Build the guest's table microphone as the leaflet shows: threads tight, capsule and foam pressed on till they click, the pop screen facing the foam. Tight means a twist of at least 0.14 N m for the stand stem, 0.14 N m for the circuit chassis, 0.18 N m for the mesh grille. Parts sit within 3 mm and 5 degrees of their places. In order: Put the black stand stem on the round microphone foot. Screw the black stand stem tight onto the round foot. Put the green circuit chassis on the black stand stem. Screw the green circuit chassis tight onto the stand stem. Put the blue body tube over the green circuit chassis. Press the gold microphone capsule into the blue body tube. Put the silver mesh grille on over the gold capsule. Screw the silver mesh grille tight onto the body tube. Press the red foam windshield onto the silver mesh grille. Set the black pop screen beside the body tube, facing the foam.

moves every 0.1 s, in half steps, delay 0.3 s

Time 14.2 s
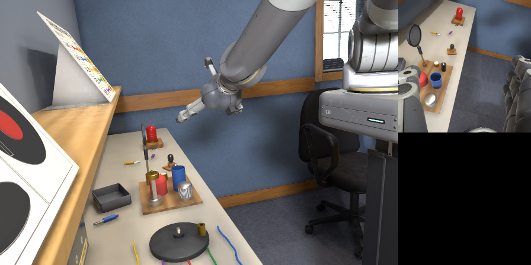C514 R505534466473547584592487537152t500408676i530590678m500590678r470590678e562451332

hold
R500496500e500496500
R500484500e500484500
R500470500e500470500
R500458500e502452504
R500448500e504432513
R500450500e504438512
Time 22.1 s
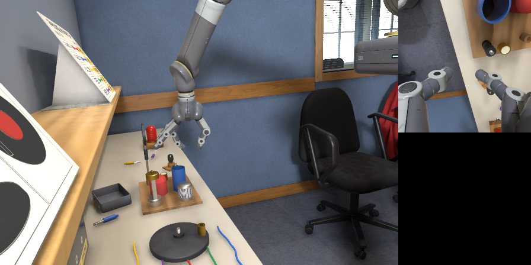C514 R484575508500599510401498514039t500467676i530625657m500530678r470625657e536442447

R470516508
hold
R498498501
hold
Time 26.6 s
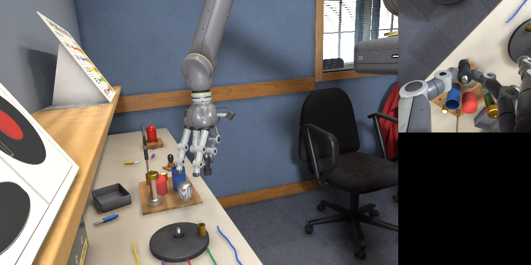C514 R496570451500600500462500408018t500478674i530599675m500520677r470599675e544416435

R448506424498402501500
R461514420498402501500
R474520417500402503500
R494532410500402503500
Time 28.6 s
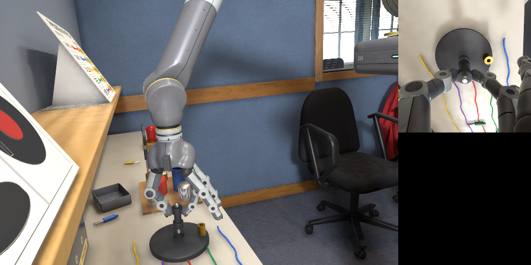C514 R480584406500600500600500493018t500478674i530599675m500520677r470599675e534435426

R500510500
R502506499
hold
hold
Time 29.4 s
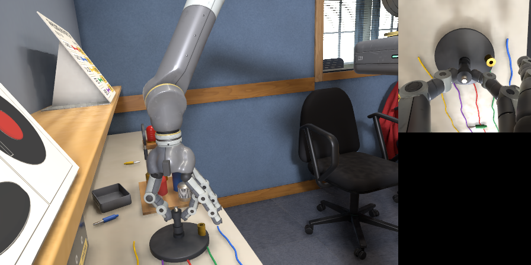C514 R479586405500600500599500488018t500478675i530599675m500519677r470599675e533436424

R503502500500616500500
R503502500502616499500
R503502500502616499500e503498448
R503502500500614500500
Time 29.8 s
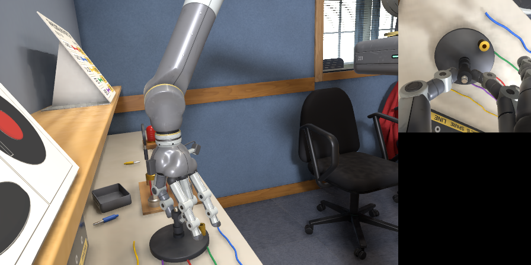C514 R479586405500600500556500417018t500478674i530599675m500520677r470599675e533435416

R504502499500614500500
R504502499500616500500
R504502499502616499500
R504502499502616499500e506512442
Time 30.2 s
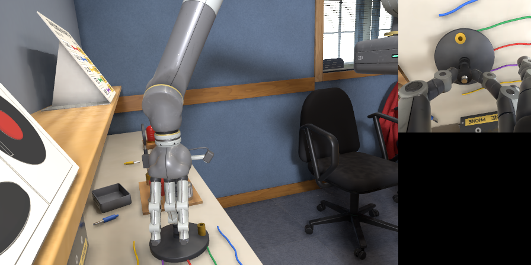C514 R479586406500600500472500404018t500478674i530599675m500520677r470599675e534435407

R503502497500614500500
R503502497500614500500
R503502497500616500500
R503502497500616500500
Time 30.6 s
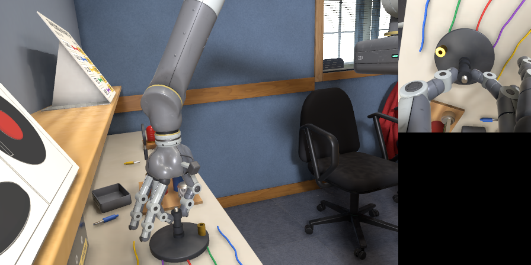C514 R479586406500600500408500461018t500478674i530599675m500520677r470599675e535436396

R503502497499614498500e510524447
R502502499499614498500
R502502499500616500500
R502502499500616500500
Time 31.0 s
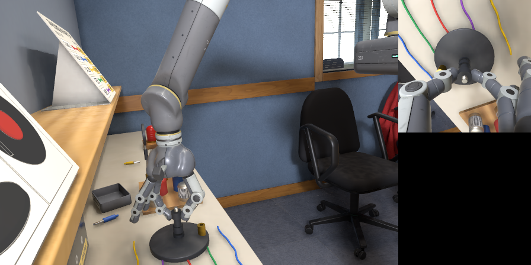C514 R479586406500600500411500545018t500478674i530599675m500520677r470599675e537440385

R502502499500614500500
R502502499500614500500
R502500499500612500500
R502500499500608500500e515538459
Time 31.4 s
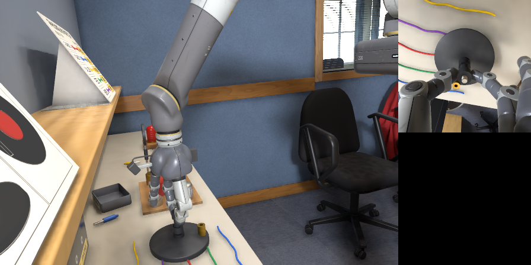C514 R480586406500600500478500598018t500478674i530599675m500520677r470599675e540445375

R502502499500606500500
R502502499500604500500e515538466
R502500499498604501500e517544464
R502500499498604501500
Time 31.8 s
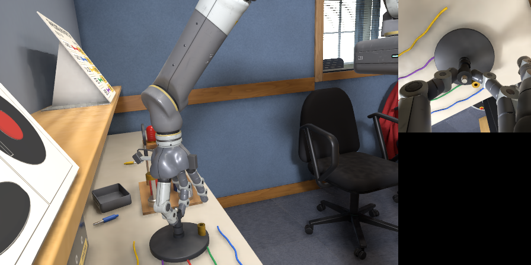C514 R480586406500600500559500580018t500478674i530599675m500520677r470599675e544453366

R502500499500604500500
R500500500500602500500
R503500500500602500500e518544474
R503500500500602500500
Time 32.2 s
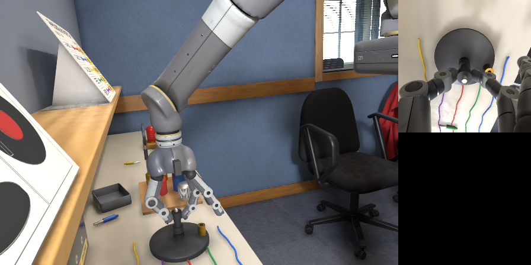C514 R480586405500600500599500513018t500478675i530599675m500519677r470599675e547462359

R503500500500592500500
R503500500500556500500e511524488
hold
R503500500501502502500
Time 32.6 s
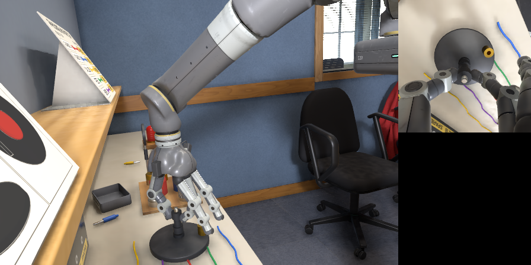C514 R479587405500600500580500439018t500478675i530599675m500519677r470599675e550469355

hold
R503500500500498500500
Rt500525489m500462480
Rt500509497m500486495
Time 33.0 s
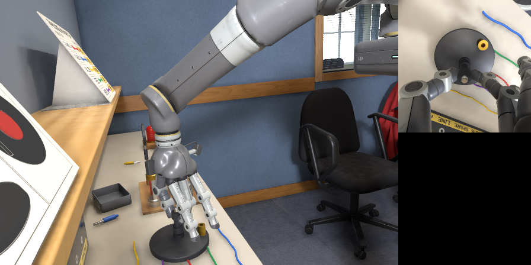C514 R479587405500600500568500427018t500478675i530599675m500519677r470599675e551472354

Rt500499500m500501500
Rt500498500m500502500
R503502500500492500500t500497500m500503500
R503502500500458500500t500497500m500503500
R501500502500420500500
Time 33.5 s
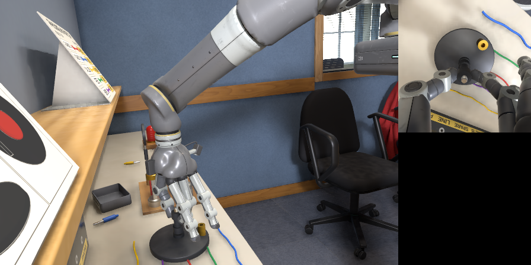C514 R479586405500600500568500427022t500476675i530599675m500521677r470599675e551471354

R500498500500402500500t500499499
R500498500500398500500
R501500502500398500500t500499500i500512493m500502500r500512493
R501500502500398500500t500499501i500515491m500503500r500515491
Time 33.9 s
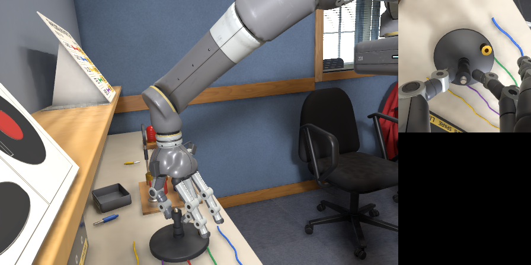C514 R480587405500600500592500461028t500472675i530599675m500524677r470599675e549466356

R500500503500398500500i500514491r500514491e475440545
R500498500500394500500t500499501i500510493r500510493e470428560
R497496500500394500500
R500498500500394500500i500505496r500505496
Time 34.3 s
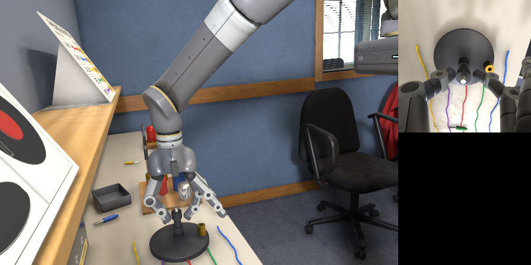C514 R480587406500600500592500538031t500471675i530611668m500526678r470611668e545457363

R499500498500392500500i500506494r500506494
R500500500500390500500i500506494r500506494
R500500503500390497500i500505495r500505495
R500498500500390497500
